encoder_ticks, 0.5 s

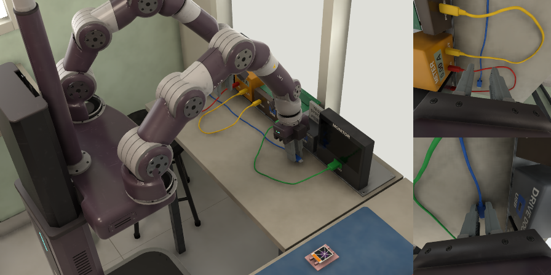R joints -1 47 10 90 -18 34 105, 512 -217 821, 2 -17 -98, 100 3 1, 16. L joints -17 28 27 84 -17 40 118, 492 102 884, 9 17 -98, -100 5 -8, 33. Torso joints 660. Base. Camera -346 -1136 2051, 39 63 -68, 81 -58 -7
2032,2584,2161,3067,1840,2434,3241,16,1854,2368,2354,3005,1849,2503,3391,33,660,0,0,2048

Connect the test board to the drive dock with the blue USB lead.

2145,2513,2150,3103,1849,2465,3129,0,1743,2427,2327,2930,1866,2566,3479,33,660,0,0,2048
